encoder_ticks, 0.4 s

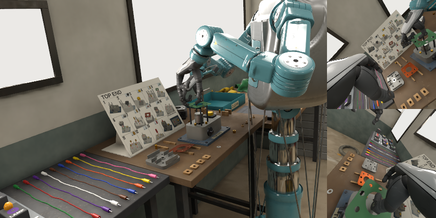R joints 40 18 -60 109 32 -73 33, 398 38 165, -8 14 -99, 78 62 2, 22, tips 17 21 107, 17 72 107, 6 43 74. L joints 19 59 -11 132 63 -79 14, 391 270 273, 0 0 -100, -87 50 0, 40, tips 15 -9 125, 15 -84 125, 6 -43 74. Torso joints 449. Base. Camera 324 1263 498, 16 -95 -26, -99 -14 -10
2508,2253,1367,3292,2411,1223,2428,22,17,21,107,17,72,107,6,43,74,2269,2724,1928,3546,2768,1148,2206,40,15,-9,125,15,-84,125,6,-43,74,449,0,0,2048

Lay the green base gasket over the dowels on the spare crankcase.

2537,2246,1385,3320,2436,1173,2440,22,17,21,106,17,72,107,6,43,74,2269,2724,1928,3546,2768,1148,2207,40,15,-9,124,15,-84,125,6,-43,73,449,0,0,2048
